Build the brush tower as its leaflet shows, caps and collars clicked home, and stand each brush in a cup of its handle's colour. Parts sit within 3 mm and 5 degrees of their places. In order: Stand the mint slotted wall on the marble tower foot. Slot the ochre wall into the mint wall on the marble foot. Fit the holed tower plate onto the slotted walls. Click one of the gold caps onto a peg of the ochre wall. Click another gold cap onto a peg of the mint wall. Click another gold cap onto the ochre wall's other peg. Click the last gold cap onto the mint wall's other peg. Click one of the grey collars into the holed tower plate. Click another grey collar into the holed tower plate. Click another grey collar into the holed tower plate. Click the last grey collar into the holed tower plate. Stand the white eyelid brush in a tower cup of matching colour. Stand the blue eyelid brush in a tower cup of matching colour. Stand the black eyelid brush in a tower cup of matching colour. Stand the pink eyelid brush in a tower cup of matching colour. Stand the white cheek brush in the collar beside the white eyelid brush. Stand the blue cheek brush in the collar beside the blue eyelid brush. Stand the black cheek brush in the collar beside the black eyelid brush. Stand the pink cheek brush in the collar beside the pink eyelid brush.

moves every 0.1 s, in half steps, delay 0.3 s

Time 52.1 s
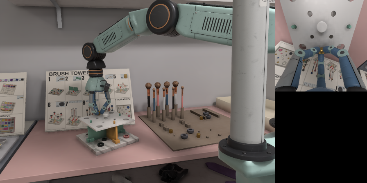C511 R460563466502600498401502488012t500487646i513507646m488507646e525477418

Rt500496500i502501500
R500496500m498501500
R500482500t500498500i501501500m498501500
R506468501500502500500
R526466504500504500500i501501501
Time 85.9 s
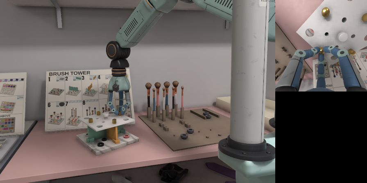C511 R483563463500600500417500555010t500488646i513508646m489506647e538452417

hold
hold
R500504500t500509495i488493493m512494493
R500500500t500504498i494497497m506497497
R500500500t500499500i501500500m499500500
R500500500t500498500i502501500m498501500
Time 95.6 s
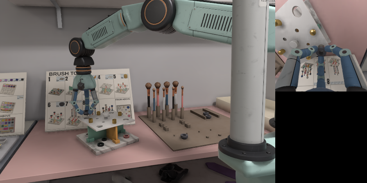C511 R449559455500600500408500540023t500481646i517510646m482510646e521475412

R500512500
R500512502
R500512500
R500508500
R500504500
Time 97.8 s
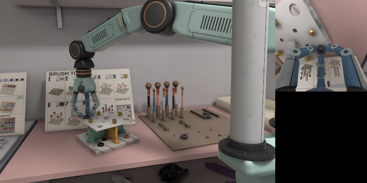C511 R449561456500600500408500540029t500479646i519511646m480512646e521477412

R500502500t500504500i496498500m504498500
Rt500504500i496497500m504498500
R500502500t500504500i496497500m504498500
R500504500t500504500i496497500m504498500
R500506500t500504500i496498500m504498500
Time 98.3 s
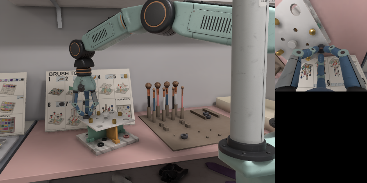C511 R449561456500600500408500540017t500484646i514508647m485509646e521477412

R502508500t500504500i495498500m504497500
R504514498t500504500i495498500m504497500
R506518499t500504500i495497500m504497500
R508522499t500504500m505497500
R506524499
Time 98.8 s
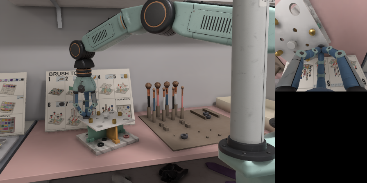C511 R449562456499600500408499540004t500491646i508505647m490506647e521477412

Rm504496500
Rt500503499i493496497m504495498
Rt500505498i491494495m506494496
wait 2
R502522496
hold
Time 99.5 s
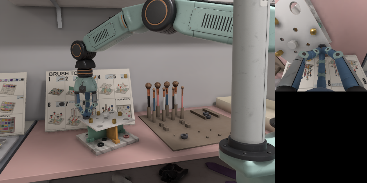C511 R450562456499600501408499540000t500494647i506505648m494507647e521475412

R502516498t500503498i492494495m504494497
R500498500t500495500i500498497m498498499
R506480503t500485500i511505498m489503500
R525466510t500481500i516509499m484507500
R553462515500498500500t500484500i515509500m486508501
R580474520
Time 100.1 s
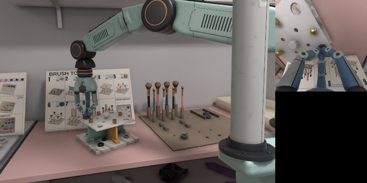C511 R450561456500600500408500540001t500492646i507504647m492505646e521476412

R598486522500498500500
R608494522500496500500
R608498522
R610502523498496498500
R608506522500496498500
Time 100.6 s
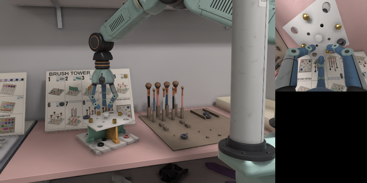C511 R470555461499600500408499538036t500474646i522513646m478513647e532457414

R608506522500496498500
R608506522500496498500
R608506522500496498500
R608506522500496498500
R609506521500494498500
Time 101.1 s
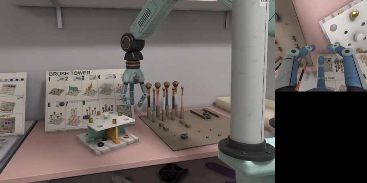C511 R500555467499600500406499534036t500474646i523513646m477513647e548442417

R610506523
R608506522498496500500
R608506524498494500500
R606506526500496498500
R603506532502496498500
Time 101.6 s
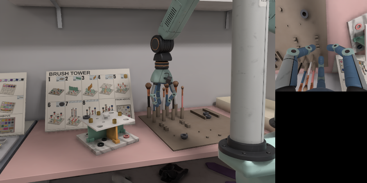C511 R531557473499600500405499530036t500474646i523513646m477513647e563435420

R603506540500496498500
R600508548500496498500
R595508557500496498500
R588506567500496498500
R579506576500496500500
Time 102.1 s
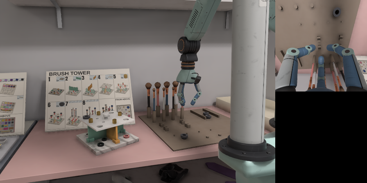C511 R560559481499600500403499526036t500474646i523513646m477513647e577433424

R570508585502496500500
R560508590502496498500
R553514596502496498500
R547526591
R542538582502498500500
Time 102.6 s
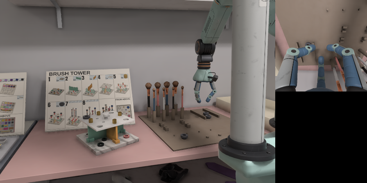C511 R580560499499600500403499522036t500474646i523513646m477513647e588441435

R529548557502498500500
R517554536
R507544515502498498500
R500530504
hold
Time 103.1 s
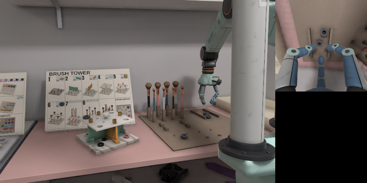C511 R593570523500600499402500520036t500474646i523513646m477513647e594462448

R498504500
hold
hold
hold
R502512496
R505524494
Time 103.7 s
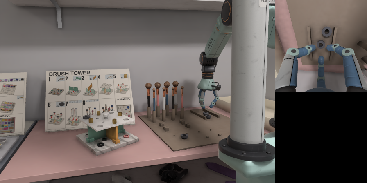C511 R593575524500600500402500519036t500474646i523513646m477513647e594467450

R502534496
R500536498
R500530500
R500520500
hold
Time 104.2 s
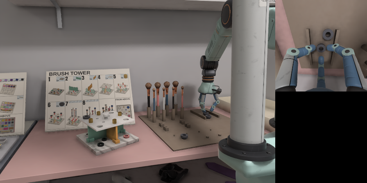C511 R594581523500600500402500519036t500474646i523513646m477513647e594469451

R500502500
Rt500504500i496498500m505497500
hold
Rt500504500i496498500
Rt500504500i496498500m505497499
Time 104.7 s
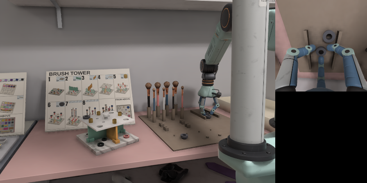C511 R594585523500600500402500519036t500474646i523513646m477513647e594472452

Rt500504500i496498500m505497500
Rt500499500i500499500m501499500
Rt500503498i495497497m505497497
Rt500508497i490494495m511494494
Rt500512495i486493493m514492492
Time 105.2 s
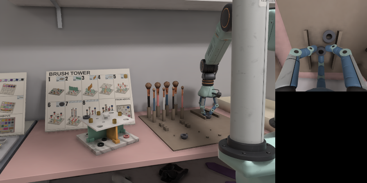C511 R594584523500600500402500519026t500479647i518511647m483510647e594472452

Ri487493494m512493494
Rt500510496i488493494m512492494
hold
hold
R500480498
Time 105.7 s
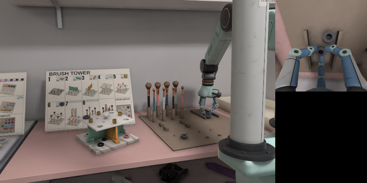C511 R594585523500600500402500519023t500480646i517510646m484510646e594472452

R497460494
R482452474
R467454451500496500500
R454462431498490500500
R446474416498486500500
R440482410498484500500
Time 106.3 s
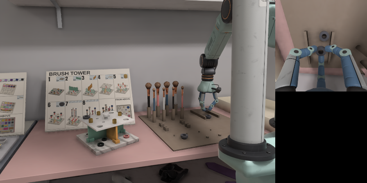C511 R591576519500600501402500518023t500480646i517510646m484510646e593465450

R436484409498482500500m511491494
R434486417498480500500
R425484420498478500500
R416484430498478502500
R410484437500476502500
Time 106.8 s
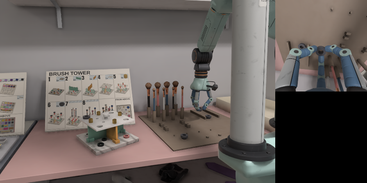C511 R575570496500600501400500504023t500479646i517510646m484509646e585446438

R409484445500476500500
R406484449498476500500
R402486448498476500500
R402484448498476502500t500511495i489492494m511492494
R405484447498476502500
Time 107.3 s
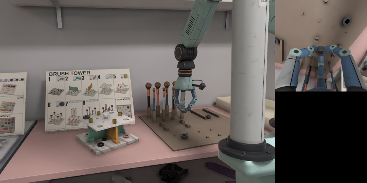C511 R552566478501600501402501481023t500479646i517510646m484509646e574437427

R404484449500476502500
R404484449500476500500
R404486449500476500500
R402486448498476502500
R404484449498476502500
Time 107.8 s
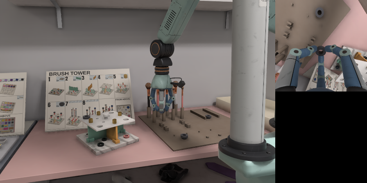C511 R525561464500600501409501459023t500479646i517510646m484509646e561434419

R404484449500478502500
R405484447500480502500
R405486447500480500500
R404486449500482500500
R406486451498484502500
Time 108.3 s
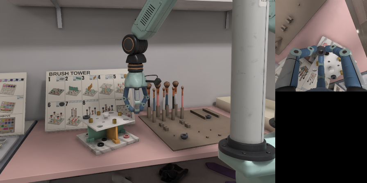C511 R498557450500600501420501440023t500479646i517510646m484509646e549436410

R412492451498486502500
R426504459500490502500
R445518469500494502500
R467524483
R488524495i490492495
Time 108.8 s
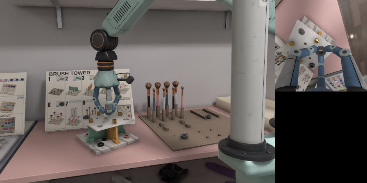C511 R473554436501600500430501428023t500479646i517510646m484509646e536441403

R498514500
hold
hold
hold
hold
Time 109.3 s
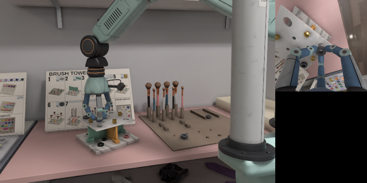C511 R467559433500600500431500427023t500479646i517510646m484509646e531447402

hold
Rm510491495
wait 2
R500504500
R500508498
R500510498
R500510500
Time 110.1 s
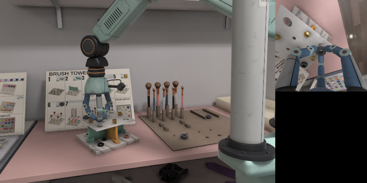C511 R467559433500600500431500427023t500479646i517509646m484509646e531447402

R500512500
R502512500
R502510498500500498500
R500510500
R498512500
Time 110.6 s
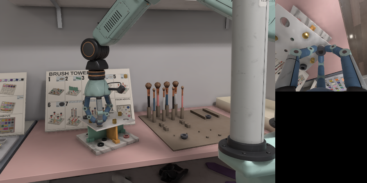C511 R467562433500600500431500427023t500479646i517509646m484509646e530448402

R500508500
hold
hold
R500502500t500510496i491493496m508492495
Rt500504498i496497498m504497498
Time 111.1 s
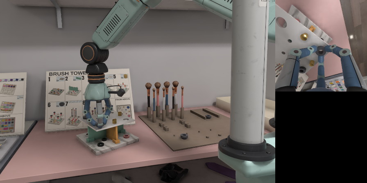C511 R467564432501600500432501427023t500479646i517509646m484509646e529450403

Rt500499500i501500500m499500500
R500500500t500497500i502501500m497501500
Rt500497500i503502500m497502500
hold
Ri501501500
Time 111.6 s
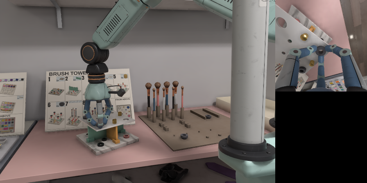C511 R467564432500600500431500427026t500478646i518510646m483509646e529450403

Rt500499500
hold
R500492500
R500484500t500503500i498499500m502499500
R502484500t500504500i496498500m503498500
R502490500t500504500
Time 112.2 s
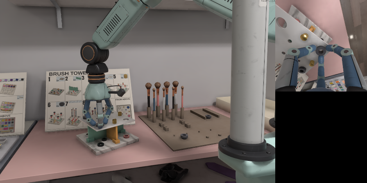C511 R467564432501600500431501427031t500475646i520512646m481511646e529450403

Rt500504500i496498500m503498500
R500500502500500502500t500504500i496498500m503498500
Rt500504500m503498500
Rt500504500i496498500m504498500
R500500500t500504500i496498500
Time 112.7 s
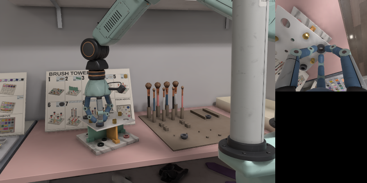C511 R467561432500600500431500427022t500480646i516509646m484509646e530448402

R500502500t500504500i496498500m504498500
R500506500t500504500i496498500m504498500
R500508500t500504500i496498500m504498500
R502512502t500500501i496498500m504498500
R502518504t500499500i496497500m504498500
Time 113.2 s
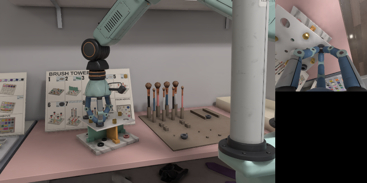C511 R467562433500600500431500427010t500486646i511507646m489506646e530448402

R502522504i496497500m504498500
R502524504m503498501
R504522504t500501500
Rt500504499i495498498m501497499
Rt500505498i493497496m502496498
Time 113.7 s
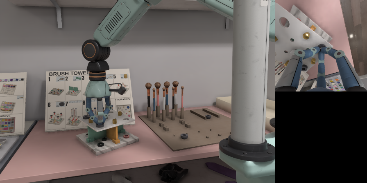C511 R467562433499600500432499427003t500487646i507504647m495505645e530448403

hold
hold
hold
R502502500t500502499i495499497m501496499
R504486500498502498500t500495500i502503499m494501501
R516472504500504498500t500486501i513509500m484508502
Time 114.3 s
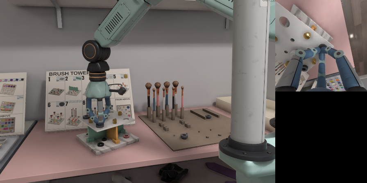C511 R467563433499600500432500427001t500489645i508503647m496505644e530449403

R535466509500508500500t500482502i517512501m481511502
R563476514500512500500t500486501
R585486518500516500500
R596496521500520498500i504502500
R600502522498522498500
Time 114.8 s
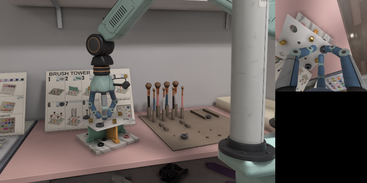C511 R473557435499600500428500430030t500475647i519511646m481511647e533444403

R599506520498524498500
R599508520500524498500
R599510520500524498500
R600510522500526500500
R600512522500526500500
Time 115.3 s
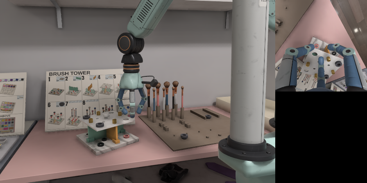C511 R499557440500600500416500446042t500471647i525514647m475514647e547433405

R599514520500524498500
R597518519500524498500
R598522522500522498500
R593532519500520498500
R581540516500518498500
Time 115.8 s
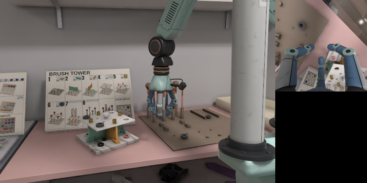C511 R524560445499600500406499466042t500471647i525514647m475514647e560427409

R559546514500512498500
R537548508500508498500
R516540504
R504528500
R500514500
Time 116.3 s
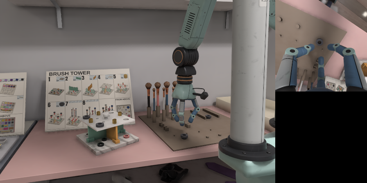C511 R548571450500600500401500483042t500471647i525514647m475514647e568430417

hold
hold
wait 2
R498512500
R498524500
R498532502
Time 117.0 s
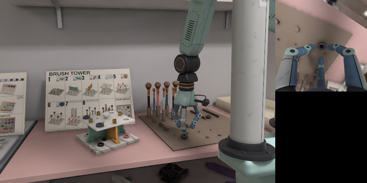C511 R549576450500600500401500484042t500471647i525514647m475514647e567434421

R498534502
R500528500
R500518500
R500510498
hold
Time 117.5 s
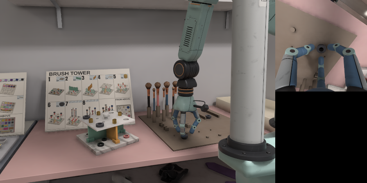C511 R549582450500600500401500484042t500471647i525514647m475514647e565438425

hold
Rt500505500i495498500m505497500
hold
Rt500505500i496497500m505497500
Rt500505500i496497500m505497500
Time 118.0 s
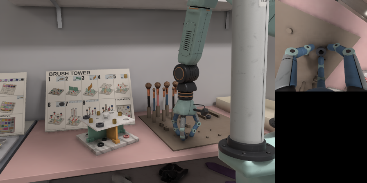C511 R549585450500600500401500484042t500471647i525514647m475514647e564440426

Rt500505500i496497500m505497500
Rt500505500i495498500m505497500
Rt500501500i498499500m502499499
Rt500504498i494497497m506496496
Rt500508496i489494494m511493493
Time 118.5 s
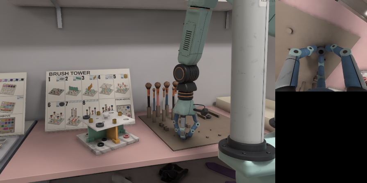C511 R549585450500600500401500484027t500478647i519511647m482510647e564440426

Rt500512495i486492492m515491492
Ri487492493m514492493
hold
hold
hold
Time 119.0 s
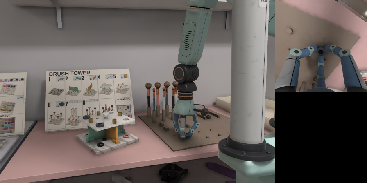C511 R549585450500600500401500484023t500479646i517510646m484509646e564440426

R500480502
R494460503
R473450507500498500500
R449446513500496500500
R424452521500494500500
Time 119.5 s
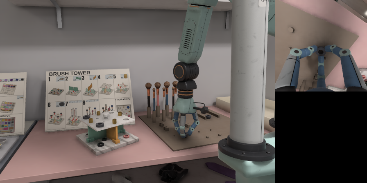C511 R549582451500600500401500484023t500480646i517510646m484509646e564439425

R409462525500490500500
R405470529500488500500
R403472529500486500500t500511495i488492494m512491494
R403474527498486502500
R401472529500486502500
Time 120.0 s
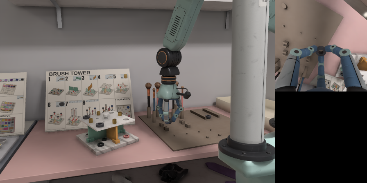C511 R530569456501600500402501478023t500480646i517510646m484509646e561434418

R403472529500486502500
R401472529500484502500
R401472529500486500500
R403474529500488500500
R407476527500488502500
